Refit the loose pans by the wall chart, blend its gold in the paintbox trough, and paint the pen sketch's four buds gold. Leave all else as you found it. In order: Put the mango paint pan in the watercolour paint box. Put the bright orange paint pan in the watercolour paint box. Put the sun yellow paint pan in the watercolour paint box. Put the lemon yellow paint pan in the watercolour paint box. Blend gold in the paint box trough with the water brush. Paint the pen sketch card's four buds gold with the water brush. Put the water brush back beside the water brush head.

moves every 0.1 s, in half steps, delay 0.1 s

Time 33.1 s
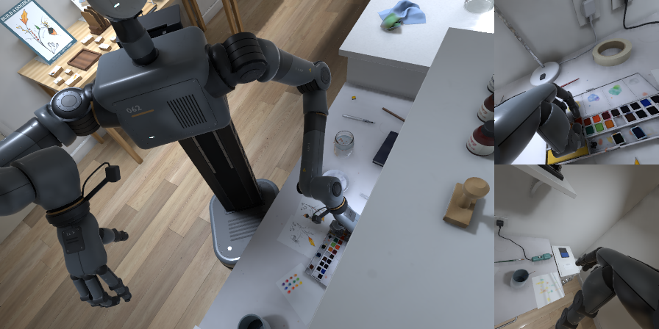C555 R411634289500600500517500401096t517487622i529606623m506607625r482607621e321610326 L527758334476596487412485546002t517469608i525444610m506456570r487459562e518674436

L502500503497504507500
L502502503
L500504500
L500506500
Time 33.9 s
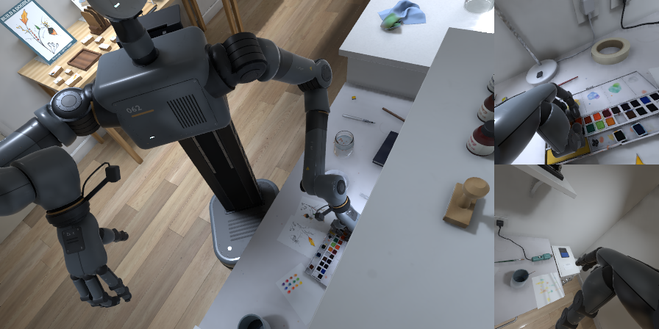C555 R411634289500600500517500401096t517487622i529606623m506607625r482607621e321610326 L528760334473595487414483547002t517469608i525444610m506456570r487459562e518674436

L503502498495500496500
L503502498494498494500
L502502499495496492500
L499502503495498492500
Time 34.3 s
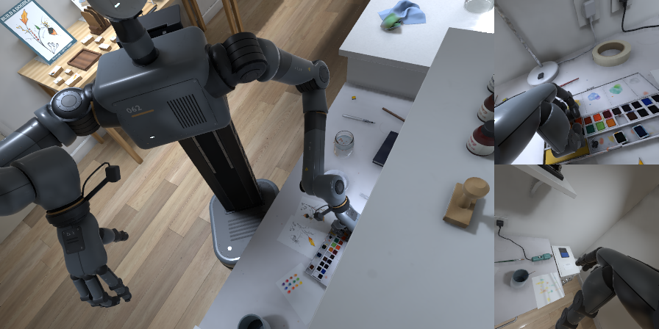C555 R411634289500600500517500401096t517487622i529606623m506607625r482607621e321610326 L529760334478596483412488547002t517469608i525444610m506456570r487459562e515675437

L500502504495498492500
L500502504500498493500
L502502503506500491500e506500494
L500502500511500488500
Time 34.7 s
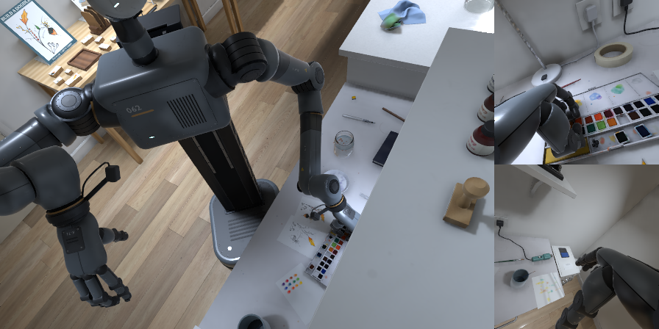C555 R411634289500600500517500401096t517487622i529606623m506607625r482607621e321610326 L529760335484597483412494546002t517469608i525444609m506456570r487459562e514676438

L499502498516500485500
L496502498516500485500
L496502498513500487500
L497502499509500492500
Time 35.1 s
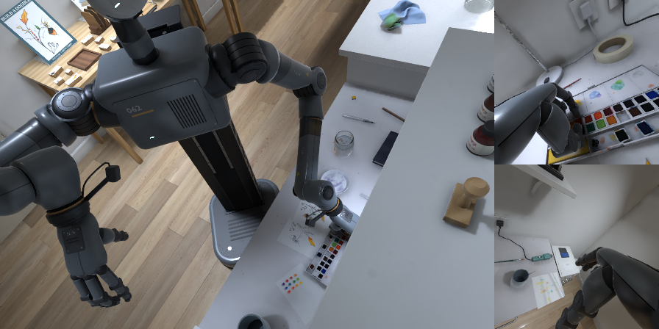C555 R411634289500600500517500401096t517487622i529606623m506607625r482607621e321610326 L529760335495600493411499546003t517469608i525445609m506456570r487459562e514679434

hold
L500502500
hold
Lt501498499i500502499
Lt500499500i500501500
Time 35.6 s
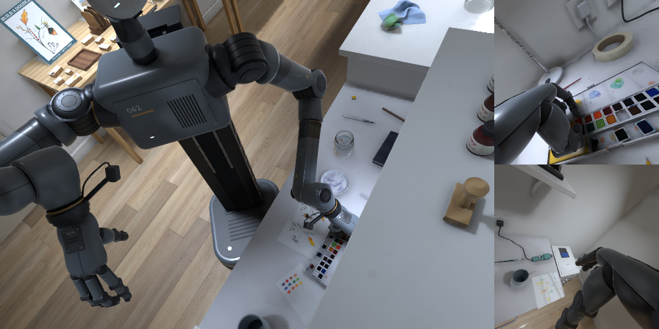C555 R411634289500600500517500401096t517487622i529606623m506607625r482607621e321610326 L529760335496600495411499546003t517469608i525445609m506456570r487459562e514679433

Lt500501500i500499500
Li500498500
Lt500502500i500497500
Lt500503500i500496501
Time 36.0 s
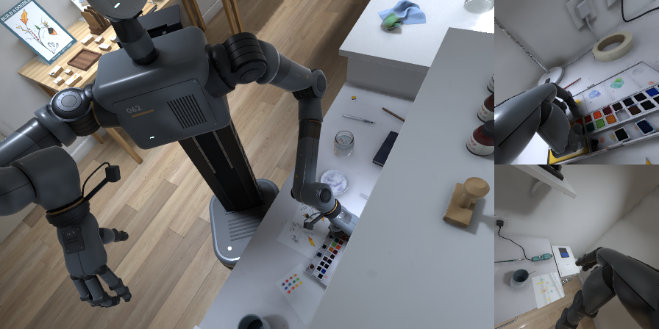C555 R411634289500600500517500401096t517487622i529606623m506607625r482607621e321610326 L529761335496600495411499546004t517470608i525444608m506456570r487459562e514679433

Lt500506500i501491501m500500501r500500501
Lt500506500i501487501m500500503r500501502
Lt500502499i501487500r500501503
Li501490500m500500503r500501503
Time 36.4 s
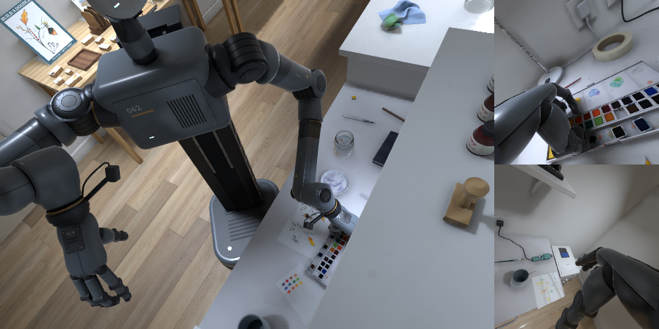C555 R411634289500600500517500401096t517487622i529606623m506607625r482607621e321610326 L529760335496600495411499546015t517476608i526433608m506456572r487460564e514679433

Lm500500502
Lr500500502
Li500502501m500500501
Li500505500
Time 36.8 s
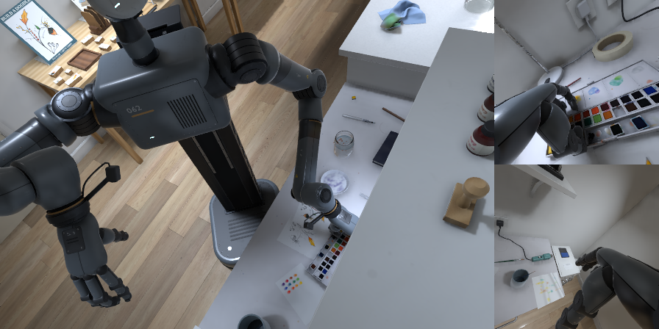C555 R411634289500600500517500401096t517487622i529606623m506607625r482607621e321610326 L529761335496600495411499546016t517475607i526428609m506456574r487460567e514679433

hold
L500496500i500503500
L502482503
L504468510
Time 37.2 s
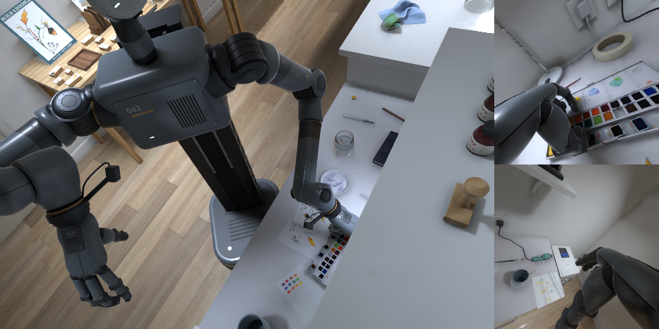C555 R411634289500600500517500401096t517487622i529606623m506607625r482607621e321610326 L529759335496600495411499546014t517475607i526432609m506456575r487460567e514678434

L512472530500488500500
L523482551500476500500
L531490568503468501500e490484540
L535494577503466501500e488482544
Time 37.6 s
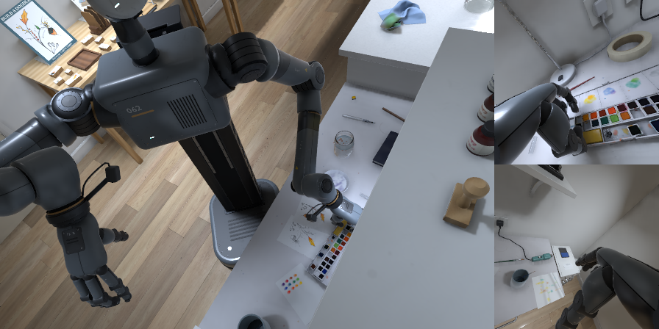C555 R411634289500600500517500401096t517487622i529606623m506607625r482607621e321610326 L533754345496600495405498532014t517475607i526433609m506456575r487460567e513675441

L537496581503464501500e481482545
L538496582503464501500e478484543
L537494581502464499500e478484540
L537496583502462499500e477484538
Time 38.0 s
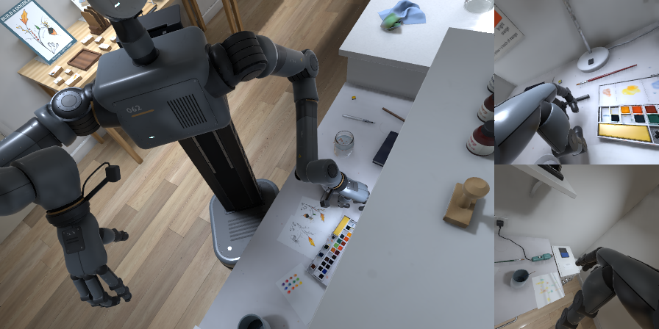C555 R411634289500600500517501401096t517487622i529606623m506607625r482607621e321610326 L542753362497600495400497505014t517475607i526433609m506456575r487460567e508671450

L537496583503462501500
L537496581503464501500
L537496581502464499500
L538494582502464499500e480486527
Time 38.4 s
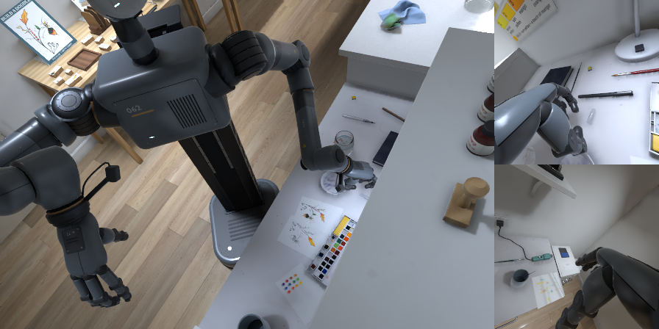C555 R411634289500600500517500401096t517487622i529606623m506607625r482607621e321610326 L550752380498600495403497478014t517475607i526433609m506456575r487460567e503668457

L537494583503464501500e483484525
L537494581503464501500e482488521
L537496581503464501500e482490516
L537496581503464501500e483492514
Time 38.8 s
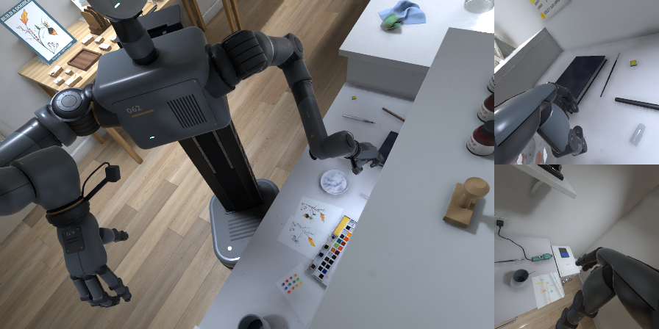C555 R411634289500600500517500401096t517487622i529606623m506607625r482607621e321610326 L558751398499600496412497452014t517475607i526433609m506456575r487460567e499665462

L538494582502464499500e484494512
L537496581502464499500e488496510
L534496583503462501500e488496508
L525498584503462501500e485496507
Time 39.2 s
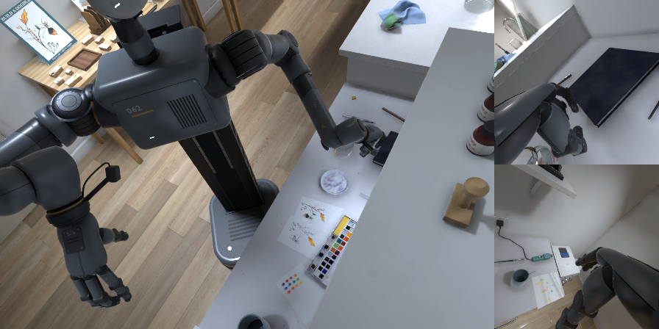C555 R411634289500600500517500401096t517487622i529606623m506607625r482607621e321610326 L566750416500600496429497430014t517475607i526433609m506456575r487460567e496664465

L514500586503464501500e482496509
L508502587503464501500e480498510
L499504588502464499500e478498510
L495506589502464499500e476498511
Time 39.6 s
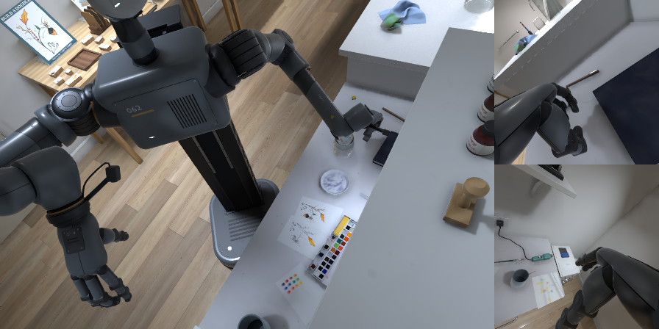C555 R411634289500600500517500401096t517487622i529606623m506607625r482607621e321610326 L568751435500600497450498413014t517475607i526433609m506456575r487460567e491663467

L492508591501464502500e478498507
L491506589501464502500e482500505
L491506589503464501500e484500505
L492506588503464501500e489502502
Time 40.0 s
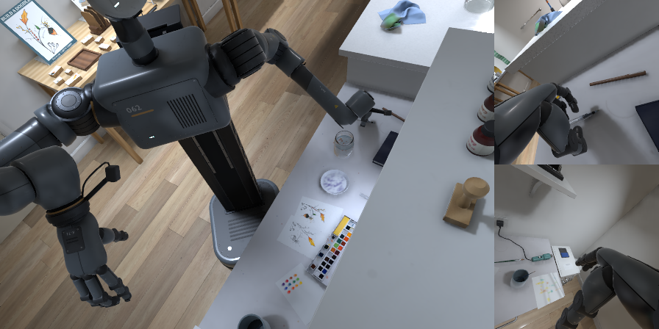C555 R411634289500600500517500401096t517487622i529606623m506607625r482607621e321610326 L566752455500600498476498403014t517475607i526433609m506456575r487460567e487663468

L492506591503464501500e493502500
L492506588503464501500e497502499
L492506588503464501500e502502499
L492508584503466501500
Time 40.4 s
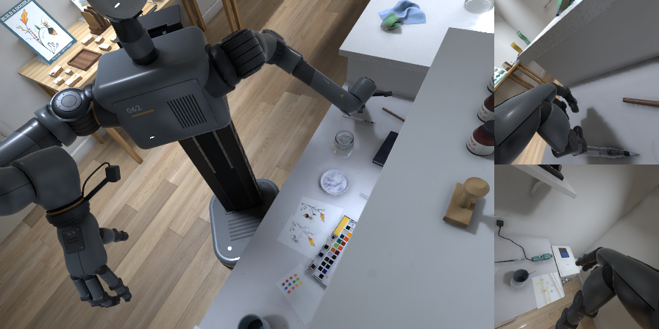C555 R411634289500600500517500401096t517487622i529606623m506607625r482607621e321610326 L564754474500600499503499400014t517475607i526433609m506456575r487460567e486664468

L495512563502474499500
L498516537500484500500
L498510515
L500502504
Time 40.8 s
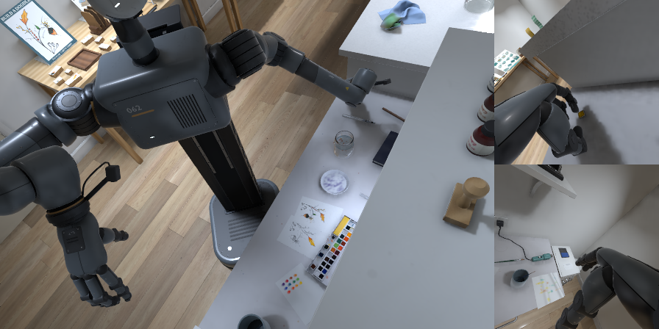C555 R411634289500600500517500401096t517487622i529606623m506607625r482607621e321610326 L563757484500600499516499401014t517475607i526433609m506456575r487460567e487665467

L500500500
hold
L499502503
L500508514
L497516525500498500500
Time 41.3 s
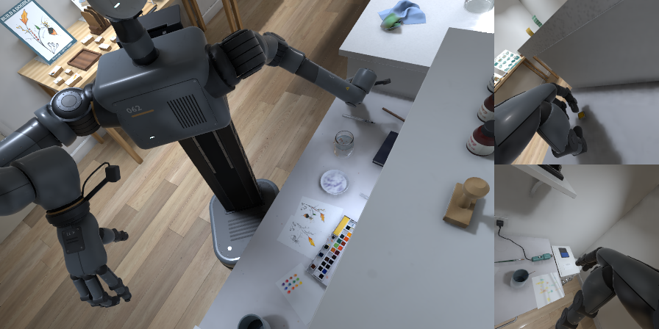C555 R411634289500600500517500401096t517487622i529606623m506607625r482607621e321610326 L563757485499600499516500401014t517475607i526433609m506456575r487460567e488665467

L498520527
L498520523
L499518513
L499516506502500499500
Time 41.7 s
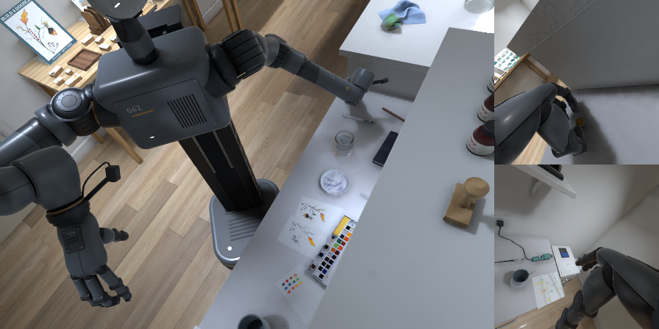C555 R411634289500600500517500401096t517487622i529606623m506607625r482607621e321610326 L562761489499600499517499401014t517475607i526433609m506456575r487460567e488666466

hold
L500504500
hold
L500500500
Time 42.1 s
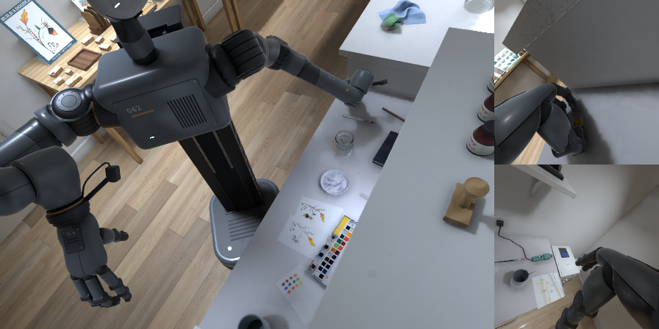C555 R411634289500600500517500401096t517487622i529606623m506607625r482607621e321610326 L562763490500600500517500401014t517475607i526433609m506456575r487460567e489667465

Lt500499500i500503500
Lt500497500i500505500
Lt500496500
Li500505500
Lt500497500i500505500
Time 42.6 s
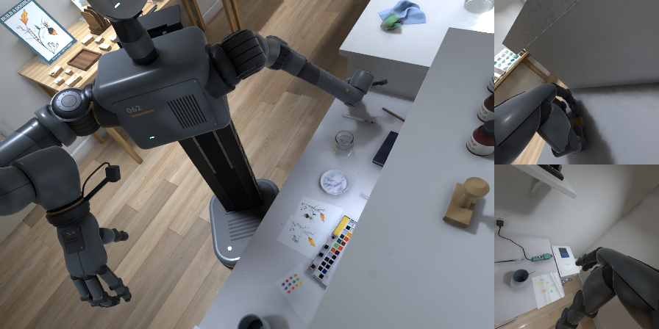C555 R411634289500600500517500401096t517487622i529606623m506607625r482607621e321610326 L562763490500600500517500401008t517471607i525438609m506456575r487460567e489667465

Li500505500
Lt500498500i500505500
Lt500498500i500505500
Lt500497500i500505500
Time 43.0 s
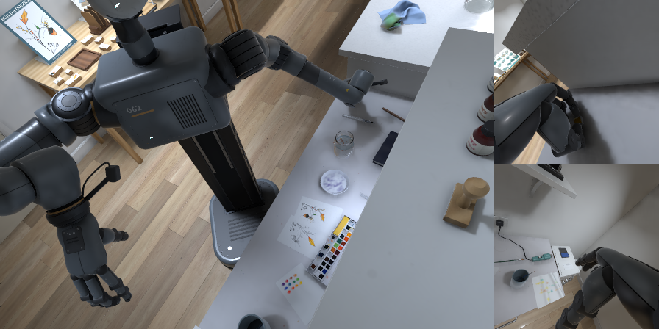C555 R411634289500600500517500401096t517487622i529606623m506607625r482607621e321610326 L562763490500600500517500401003t517469607i525443609m506456575r487460567e489667465

Lt500500499i500501499r500500499
Lm500500498r500500498
Lm500500497r500500497
Lt501497500i500503499r500500497
